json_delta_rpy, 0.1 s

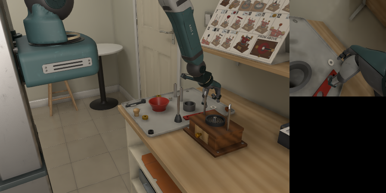R 695 71 44, 7 1 -100, 99 9 7, 45, tips 16 7 121, 15 89 126, 6 44 74. Base. Camera -37 -667 525, 42 81 -40, 88 -48 -4

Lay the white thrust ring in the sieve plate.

{"arm": {"position": {"x": 6.7, "y": -0.4, "z": -2.7}, "rotation": {"roll": 0.0, "pitch": 0.3, "yaw": 0.0}, "grip": 0.33, "thumb": {"thumb_x": 0.5, "thumb_y": 3.8, "thumb_z": -2.3}, "index": {"index_x": 0.0, "index_y": -4.8, "index_z": -7.8}}}
